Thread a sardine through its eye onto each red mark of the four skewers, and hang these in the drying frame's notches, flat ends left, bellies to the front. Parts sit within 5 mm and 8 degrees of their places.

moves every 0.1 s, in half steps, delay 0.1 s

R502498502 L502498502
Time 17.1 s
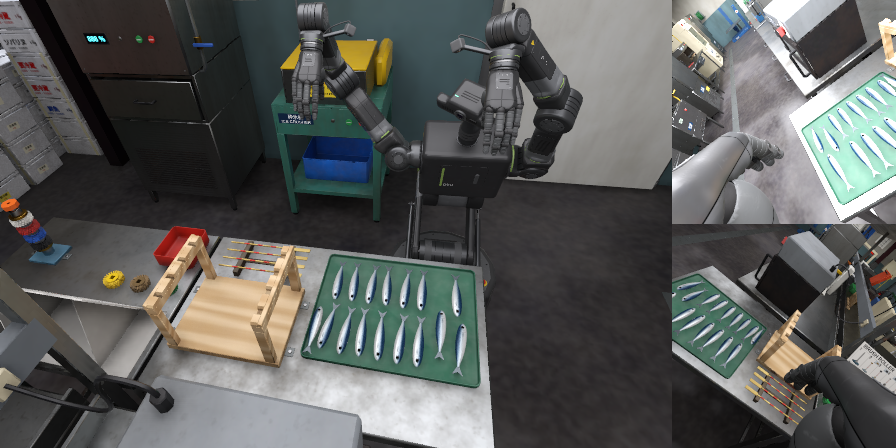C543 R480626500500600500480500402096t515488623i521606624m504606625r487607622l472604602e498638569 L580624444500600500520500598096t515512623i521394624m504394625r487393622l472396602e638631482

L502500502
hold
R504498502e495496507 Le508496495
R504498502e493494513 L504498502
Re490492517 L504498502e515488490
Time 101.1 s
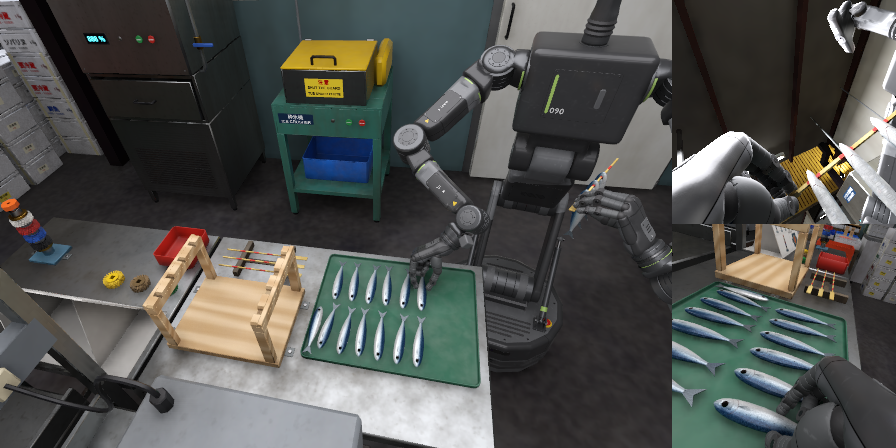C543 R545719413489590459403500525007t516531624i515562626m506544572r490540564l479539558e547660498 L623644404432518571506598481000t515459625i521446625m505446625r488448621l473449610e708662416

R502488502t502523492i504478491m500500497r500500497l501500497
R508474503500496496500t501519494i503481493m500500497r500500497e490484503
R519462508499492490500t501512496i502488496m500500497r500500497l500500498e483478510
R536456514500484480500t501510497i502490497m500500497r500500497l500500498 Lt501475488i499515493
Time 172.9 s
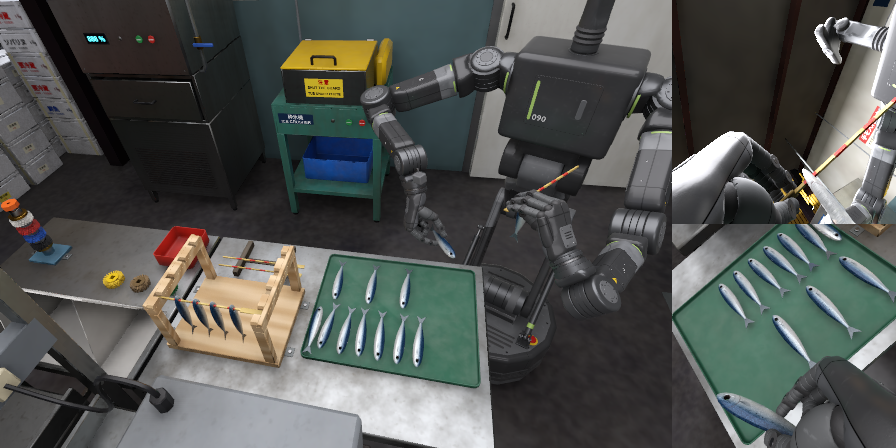C543 R562690432578555471438569463007t517531624i515561625m507545563r490543556l478542551e526644534 L588640403451517586491597476000t516461624i521446626m504449625r487451622l472451609e661668405

R616454528491466455500e504512504
R618454530491466453500
R618454530491468453500
R618452531491466453500
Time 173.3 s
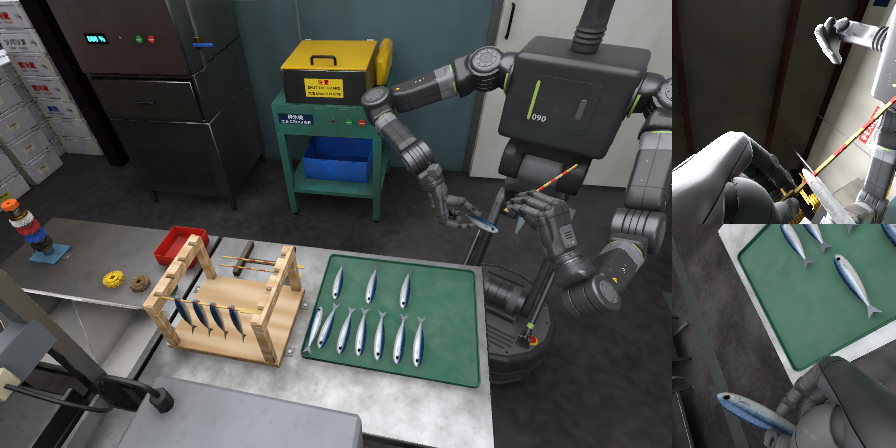C543 R586680438596526488472580447007t517531624i515561625m507545563r490543556l478542551e527648534 L588640403451517586491597476000t516461624i521446626m504449625r487452622l472451609e661667405

R616452534489466453500
R617450536489466453500
R613452538489468453500
R611450538489468453500
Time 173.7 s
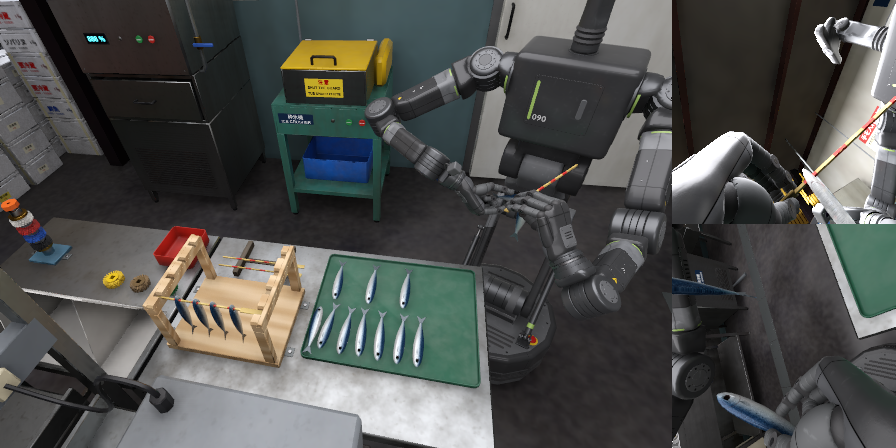C543 R608669446599495510510579439007t517531624i515561625m507545563r490543556l478542551e531657531 L588640403451517586491597476000t516461624i521446626m504449625r487452622l472451609e661667405

R598452530491472457500t500519494i504480492
R583454519492476465500t500521493i504478491
R559458504493482475500
R539460490496490484500t501518494i502481493
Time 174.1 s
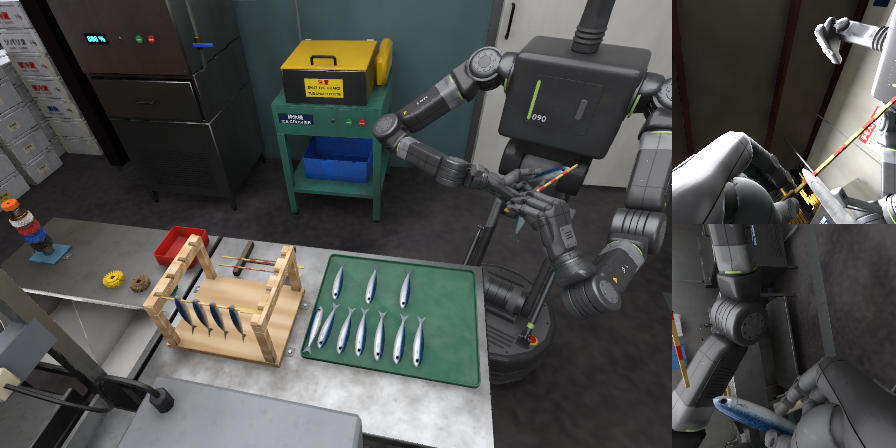C543 R625659450592471527540568439007t516531624i516561625m507545563r490543556l478542551e537667523 L588640403451517586491597476000t516461624i521446626m504449625r487452622l472451609e661667405

R520466480499496492500t501511497i502488496r500501499
R510470477t500509498i501490497
R504478481i501490497
R503486490
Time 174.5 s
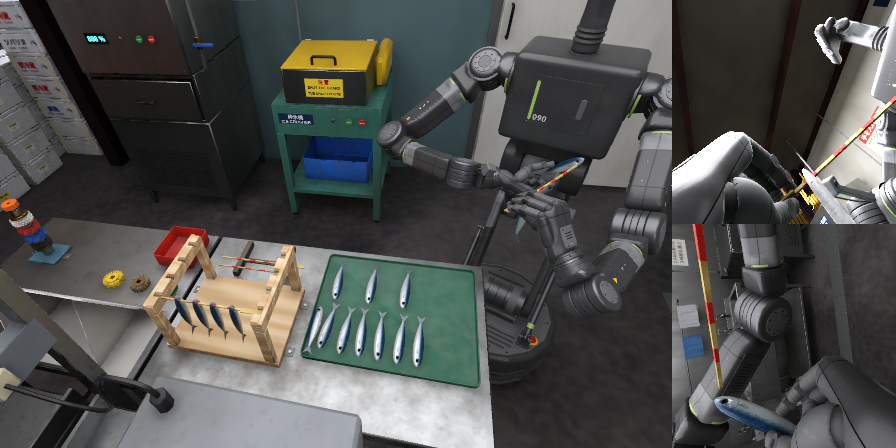C543 R627653446590468529543567439008t515530624i515561625m507545563r490543556l478542551e538667517 L588640402451517586491597476000t516461624i521446626m504449625r487452622l472451609e661667405

R504494496t501510497
Lt499486495m500503499r501502499
hold
hold
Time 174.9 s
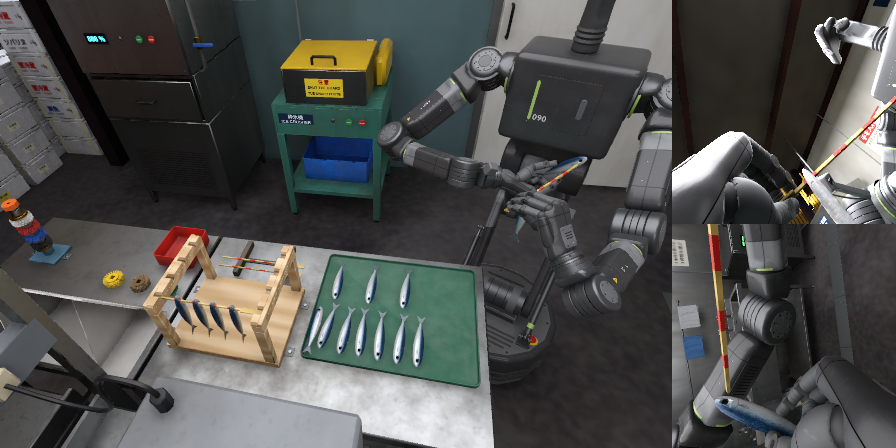C543 R627653445590468529543567439008t515530624i515561625m507545563r490543556l478542551e538667516 L588640403451517586491597476000t515461624i521446626m503449625r487452622l472451609e661668405

R500500498
R499502494
R499504492
R499504492
R495502494
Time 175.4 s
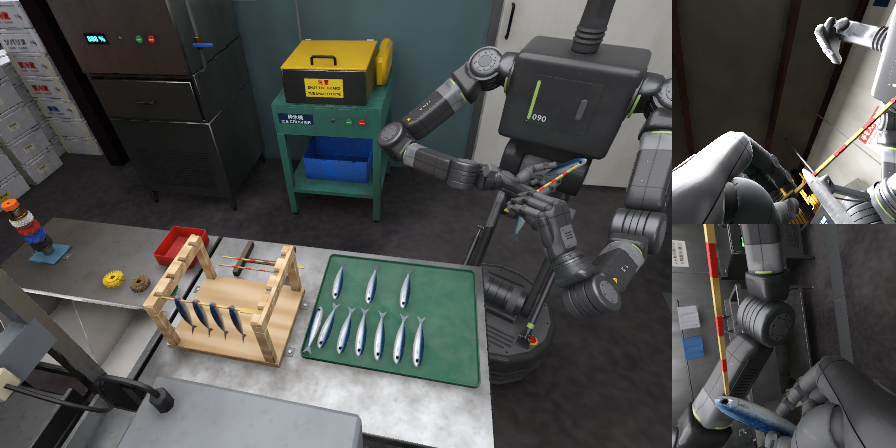C543 R627654444590468529543567439008t515530624i515561625m507545563r490543556l478542551e539668515 L588640402451517586491597476000t515461624i521446626m503449625r487452622l472451609e661667405

R493500493
R489498493
R491496493
R494498497
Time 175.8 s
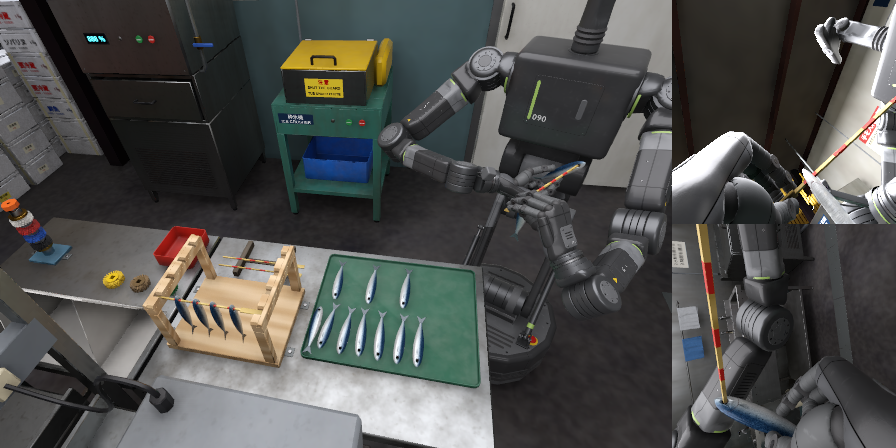C543 R625654442590468529543567439008t515530624i515561625m507545563r490543556l478542551e539668514 L588640403451517586491597476000t515461624i521446626m503449625r487452622l472451609e661667405

hold
hold
hold
R498498498
R491498495e493490495
